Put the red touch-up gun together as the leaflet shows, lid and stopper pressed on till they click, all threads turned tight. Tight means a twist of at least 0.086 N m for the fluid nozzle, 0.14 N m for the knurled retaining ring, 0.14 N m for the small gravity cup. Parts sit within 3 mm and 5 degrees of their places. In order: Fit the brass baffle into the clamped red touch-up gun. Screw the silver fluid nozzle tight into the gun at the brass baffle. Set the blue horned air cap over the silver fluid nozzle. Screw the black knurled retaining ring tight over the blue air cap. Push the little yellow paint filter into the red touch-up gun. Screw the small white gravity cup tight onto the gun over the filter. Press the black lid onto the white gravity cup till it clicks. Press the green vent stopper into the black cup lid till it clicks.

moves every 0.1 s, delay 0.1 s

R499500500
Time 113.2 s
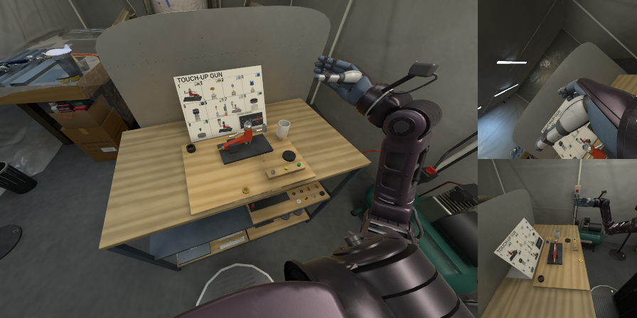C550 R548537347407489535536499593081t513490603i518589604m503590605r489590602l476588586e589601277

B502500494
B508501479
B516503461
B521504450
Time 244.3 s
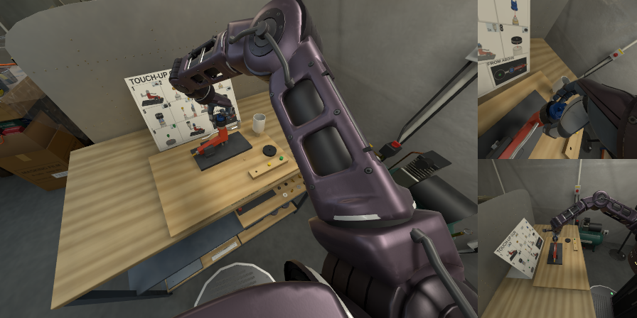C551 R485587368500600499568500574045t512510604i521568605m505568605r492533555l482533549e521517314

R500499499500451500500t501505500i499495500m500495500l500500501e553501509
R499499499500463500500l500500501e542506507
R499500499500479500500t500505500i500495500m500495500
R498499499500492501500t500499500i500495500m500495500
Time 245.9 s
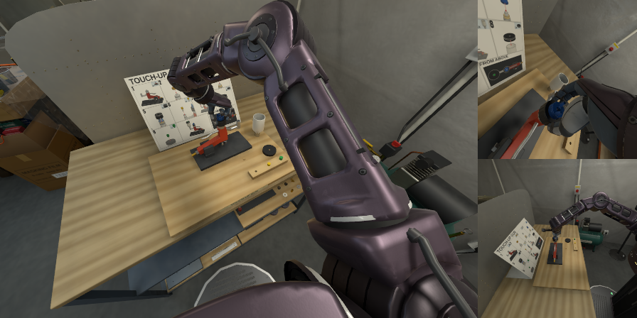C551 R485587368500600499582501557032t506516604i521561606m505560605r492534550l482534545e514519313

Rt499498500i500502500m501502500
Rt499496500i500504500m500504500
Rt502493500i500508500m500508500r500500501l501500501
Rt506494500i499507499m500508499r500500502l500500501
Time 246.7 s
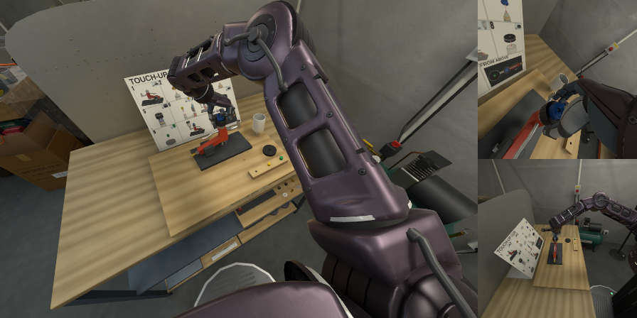C551 R485587368500600499580500560048t511509605i520569606m505570605r492534554l482534548e515519313

R500500498500449500500l500500501e552490508
R499499498500441501500r500500501l500500501e565501511
R499493498500450501500e559510510
R499481499501472501500
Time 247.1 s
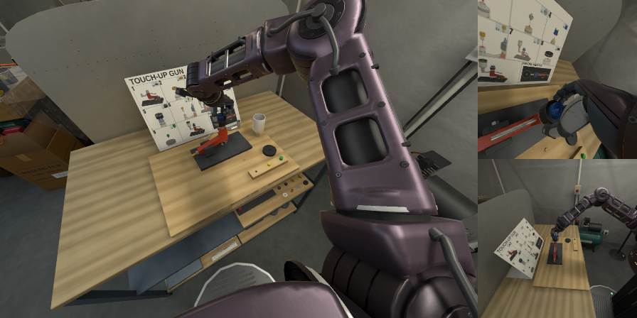C551 R485586368501600499521501598047t512509605i520569606m505569605r492534555l482534549e537518317

R503468497501489500500t501511500i500490500m500489500l501499501
R510456492500494500500t501512500i500489500m500488500
R523459485500491500500t500511500i500487500m500488500
R537476479500487500500t500504500i500493500m500495500
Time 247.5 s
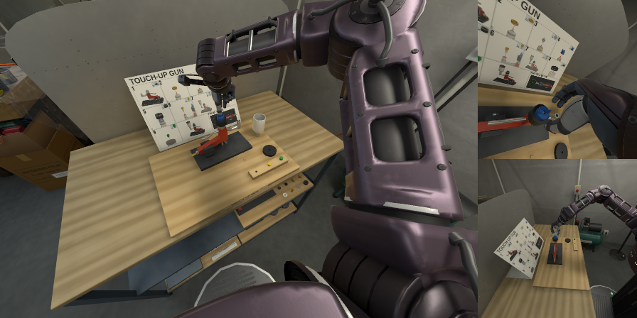C551 R490572366500600500506500600026t513520605i520559606m505558605r492534556l482533550e549513313

R544500476500485500500t500503500m500497500
R543522476499485500500t500503499i500497499m500498499e559519489
R539535476499486500500t501514496i499492497m500493497r500500498l500500499e556534492
R536542478499487500500t500503499i499498499m500498499r500500499l500500501e553542491
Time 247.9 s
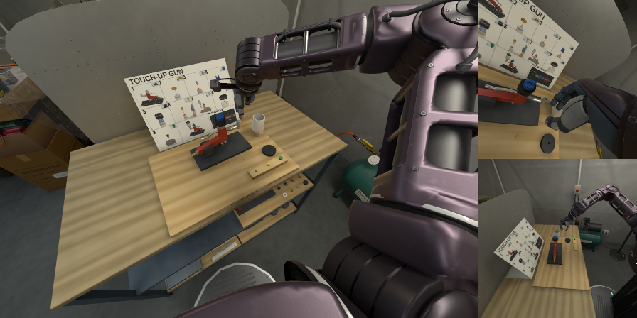C551 R506577357500600500486500599015t513525604i520552605m505554604r492534555l482533549e572519309

R536544479500488500500t501510498i499496499m500495499r500500498l500500499e549545487
R536544479500488500500t499494502i500504502m500503502r500500501l500500501e545544482
R535543478500488499500i501504501e542542477
R535543479500488499500e539540472
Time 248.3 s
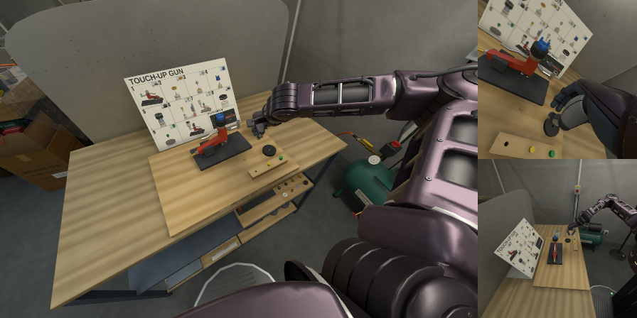C551 R521595348500600500469500595014t513527604i519553605m505553605r492534555l482533550e590537302

R530540482500489500500
R521533487500493500500t500499500
R511523493500496500500
R503512497
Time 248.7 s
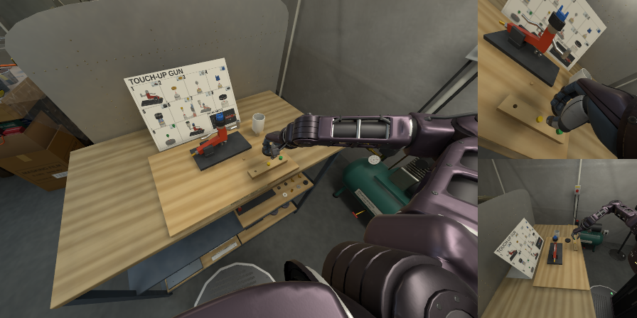C550 R530609343500600500458500591018t512524604i520555605m505554605r492534556l482533550e599546294

hold
hold
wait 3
R499500501
hold
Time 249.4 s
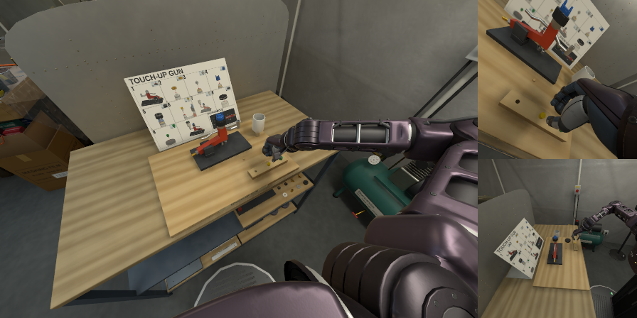C551 R531610343500600500458500591018t512524604i520555605m505554605r492534556l482533550e599547294

hold
hold
R499508499
R498516499
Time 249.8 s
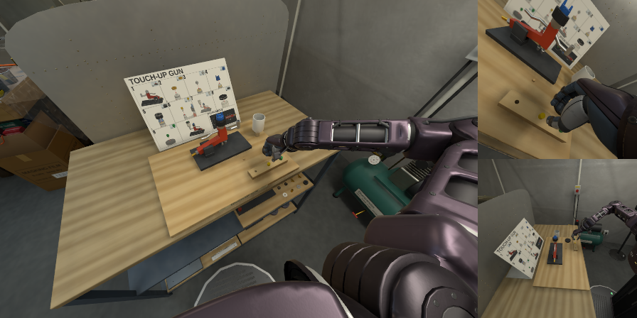C551 R531611343500600500458500591018t512524604i520555605m505554605r492534556l482533550e599547294

R499519499
R499517499
R499514499
R499512499
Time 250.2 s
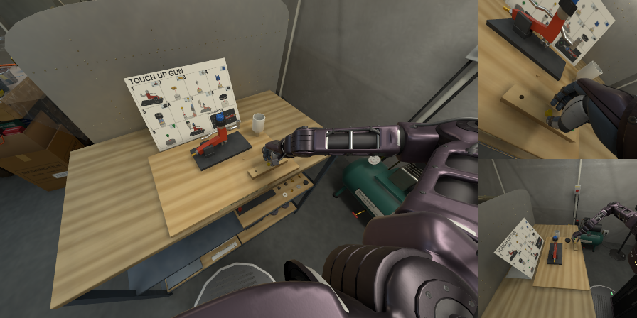C551 R530618343500600500458500591018t512524604i520555605m505554605r492534556l482533550e598549296

R499507499
R499503499
hold
Rt500505500i500496500m500495500
hold
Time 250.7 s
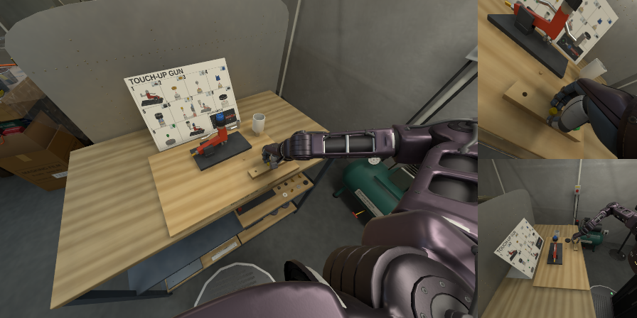C551 R530620343500600500458500591018t512524604i520555605m505554605r492534556l482533550e597550296

Ri500495500m500494500
Rt500504500i500495500m500494500
Rt500504500i500495500m500494500
Rt500499500i500495500m500499499
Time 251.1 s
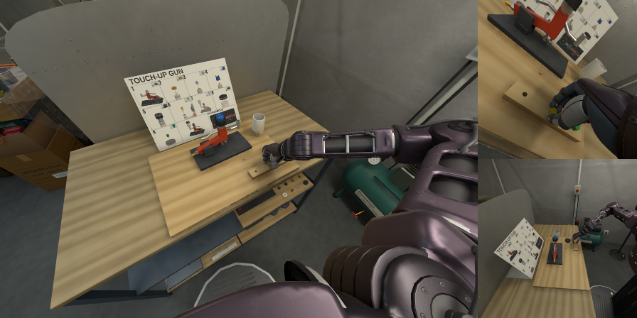C551 R530620343500600500458500591007t512529605i520549606m505548606r492534556l482533550e597550296

Rt500503499i499499499m500497498
Rt501508497i499498498m500496497r500500498l500500498
Rt501511497i499498499m500495498l501500498
Rt501508497m499496498r500500497
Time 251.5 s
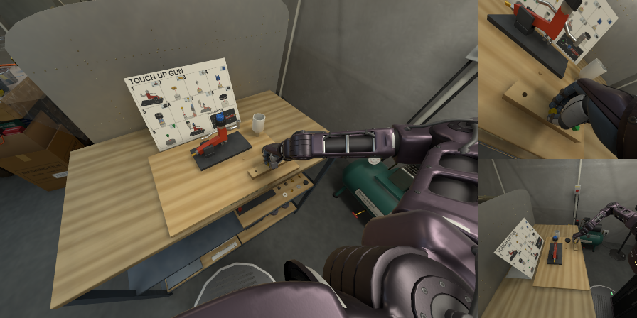C551 R530620343500600500458500591006t513529604i520548605m506547605r492534555l482533549e597550296

Rt500507498l501500498
Rt500506498i499496498r500500498
Ri499495498r500500498l500500498
hold
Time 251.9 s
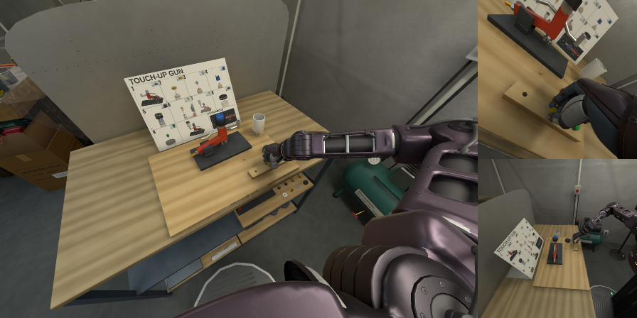C551 R530620343500600500458500591005t513530604i520548605m505547605r492534552l483533547e597550296

R499497500t500507498r500500498l500500498
R499494500r500500498
R499489499l500501498
R500485499r500501498
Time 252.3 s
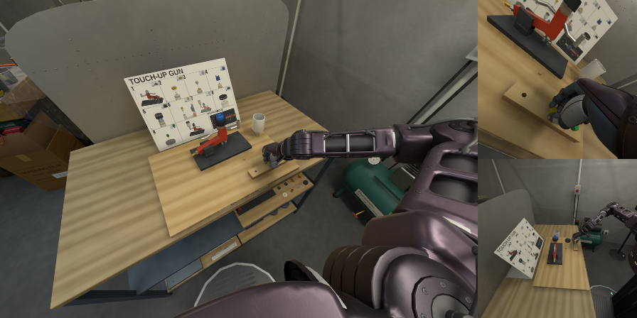C551 R530618343500600500458500591005t513530604i520548605m505547605r492533550l482533545e598549296

R497479503t500508498
R491474509500501500500l500501499
R482470518499503499500r499501499
R474467528499504499500t500508497
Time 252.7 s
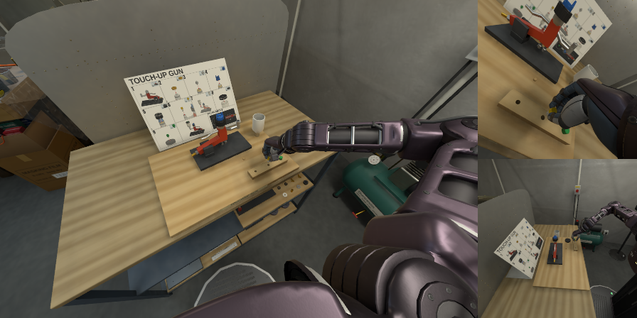C550 R527608347500600500460500592005t513530604i520548605m505547605r492535548l482535543e596546298

R469466535500504500500i499495498
R467466537500504500500m500496499r500501499
R467466537500505500500t500509497
R467466537500505500500
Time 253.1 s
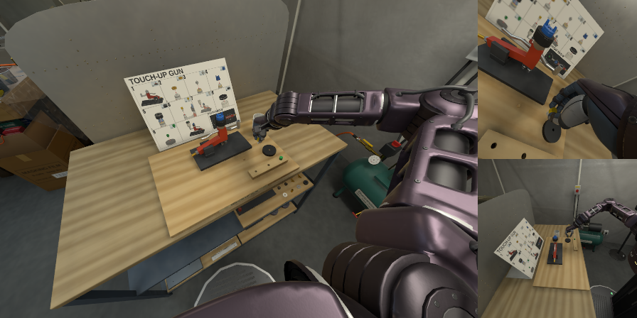C551 R515594361501600499465501594004t512530604i520548605m505547605r491536547l482535543e582538309

R467471537501505500500
R467479536501505500500
R473491529
R484502517501502500500
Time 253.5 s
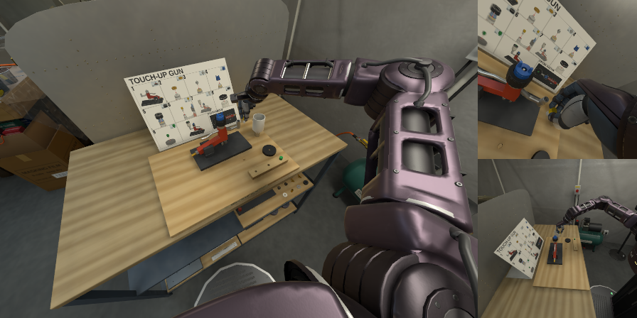C551 R502586376501600499471502596004t512530604i520548605m505547606r492536547l482535543e566534317

R494507507
hold
hold
R499500499
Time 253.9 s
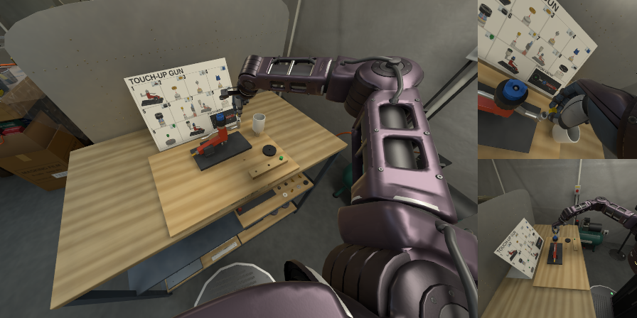C551 R501588378500600499472501596004t512530604i520548605m505547606r492536547l482535543e563535318

hold
hold
R499501498
R499504498500500499500e499498500
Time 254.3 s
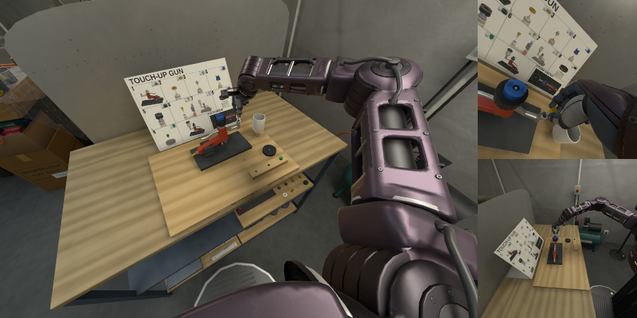C551 R501588378500600499472501596004t512530604i520548605m505547606r492536547l482535543e563535318

R499505498
R499504498
R500503498
R500501499
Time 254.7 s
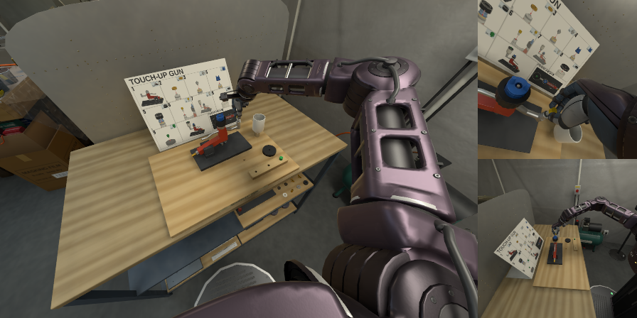C551 R501590378501600499472501596004t512530604i520548605m505547606r492536547l482535543e563535318

hold
hold
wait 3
R500499498
hold
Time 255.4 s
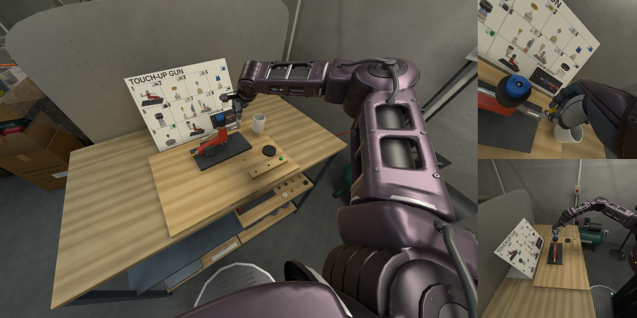C551 R501590378501600499472501596004t512530604i520548605m505547606r492536547l482535543e563536318

hold
R499499498
hold
hold
R499503499
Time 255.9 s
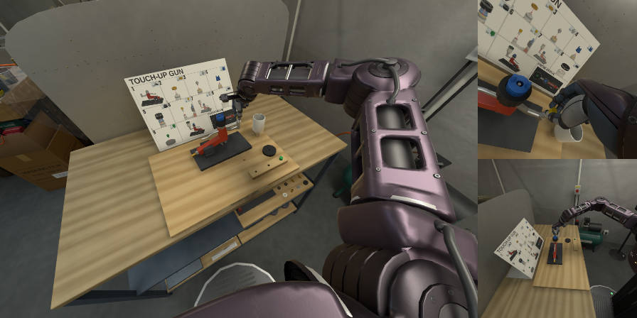C551 R501590378501600499472501596004t512530604i520548605m505547606r492536547l482535543e563535318

R499506499t500506498i499496499
R499505499t500502499i500499499m500499499
Rt500499500i500501500m500501500
Rt500497500i500504500m500504500
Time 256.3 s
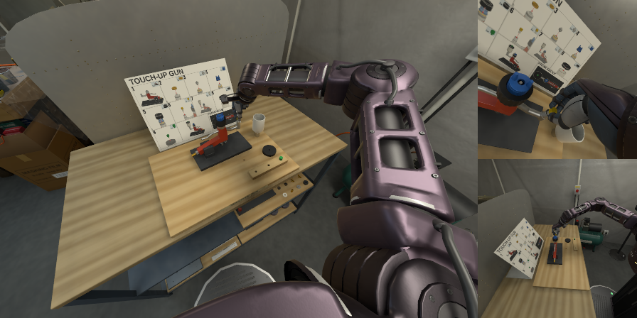C551 R501592378501600499472501596005t512529604i521548605m505547605r491536547l482535543e563536319

Rt500495500i500505500m500506500
Rt500491500i500509500m500511500r500500503l500500501
Rt500494500i500506500m500508500r500499503l500499504
Rr500498506
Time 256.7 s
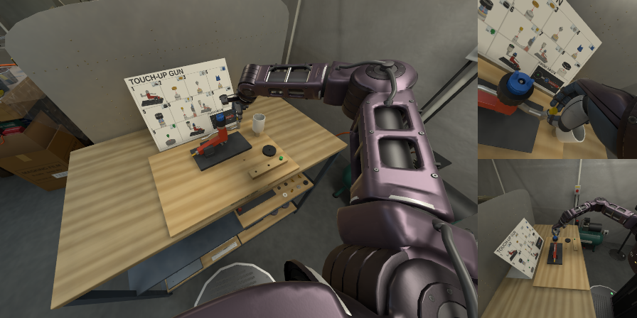C551 R501592378501600499472501596020t512523604i521555605m505555605r492536548l482535544e563536319

R500498498t501497501i499503501m500503500r500500503l500499502
R501491498r500500503l500500501
R502485496500500501500r500500502l500500501
R505486490500500504500
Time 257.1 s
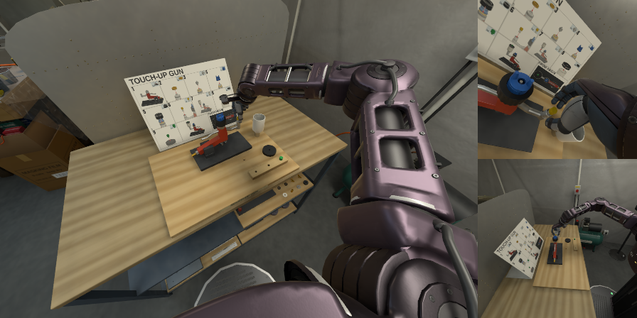C551 R501590377501600499472501596028t513519605i520559606m505559605r492535553l481534547e564535318

R509493486499500506500r500500502l500500501
R508501488l500500501
R503506494r500500501
R499508498l501499502
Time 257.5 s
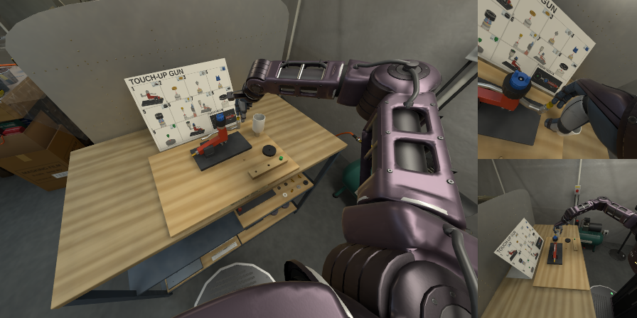C551 R504589373495600498472500596028t513519605i520559606m505560605r492534555l481534548e569536316

R498508500
R499509499
R500510499i501501500
R500511499
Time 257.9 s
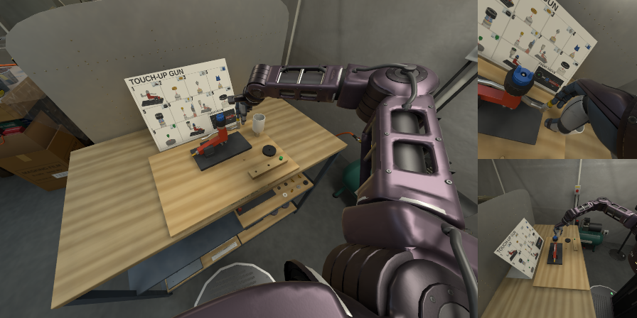C550 R504591374495600499472500596028t513519605i519559606m505560605r492534555l482533550e570537316

R500512500i501502500
R499514500
R499517500e498503501
hold
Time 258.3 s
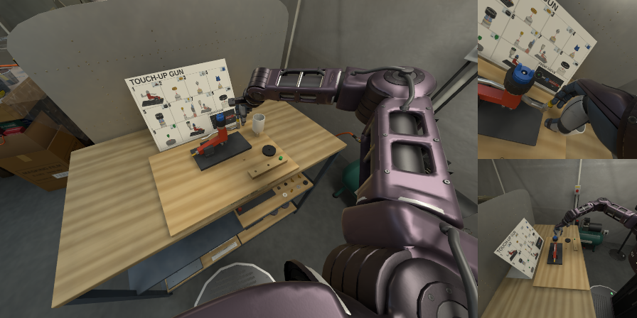C550 R503592375494600500472498596027t513519605i520558604m505560605r492534555l482533550e569538317

R500516499i501504502
hold
R500516499
Ri501505503
R500511499
R500503498i501506503
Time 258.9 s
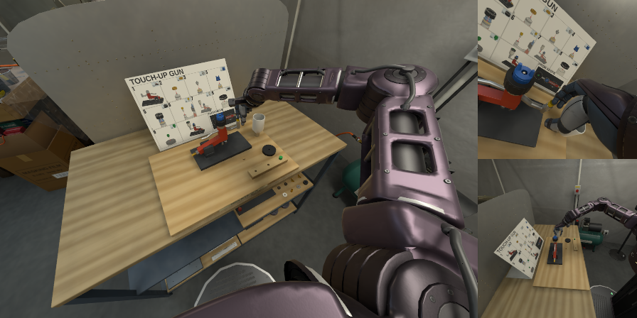C550 R504591375494600501472497596028t513519605i520558605m505560605r492534555l482533550e570537317

R502497501497499498500
R506492506498497498500
R514491515500492498500t500490500i501515500m501511500
R525494522501486498500t500484500i500515499m501516500
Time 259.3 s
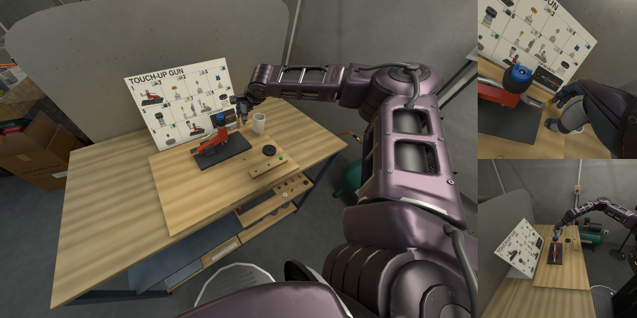C551 R507589376496600499467500594034t513517605i521566607m505562606r492534555l482533550e571536315

R533499529501482497500i499510499
R536502532501481497500i499503499
R530506527501484498500t500497499
R520510518502488498500
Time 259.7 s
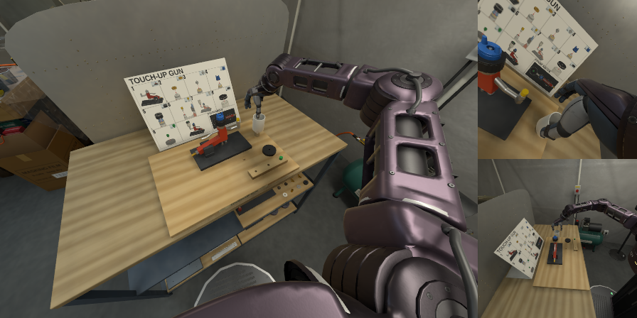C551 R518589387499600499448501585059t513503605i520576606m506575605r492534555l482533550e572542315

R510510509
R503505503501497499500
hold
hold
